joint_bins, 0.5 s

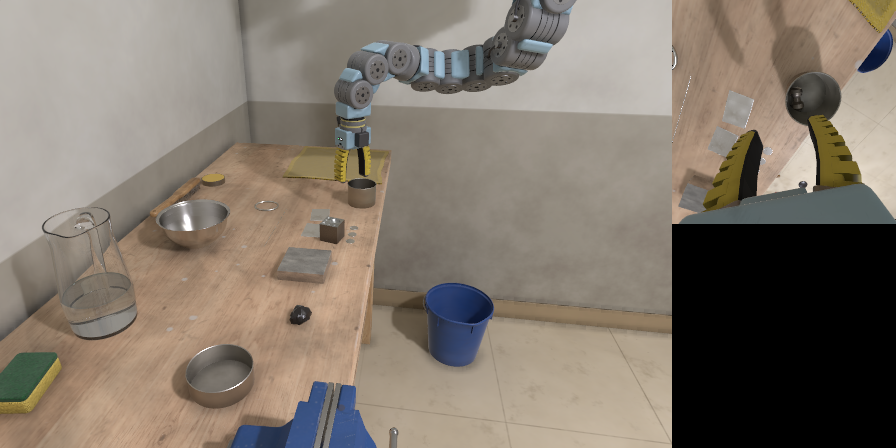R joints 35 3 29 27 63 -36 -95, 382 -338 98, 0 0 -100, -97 23 0, 60. Torso joints 484. Base. Camera 1289 384 551, -67 -58 -46, -65 76 0

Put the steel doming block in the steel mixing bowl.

72 135 121 118 105 128 82 206 128 128 128 128
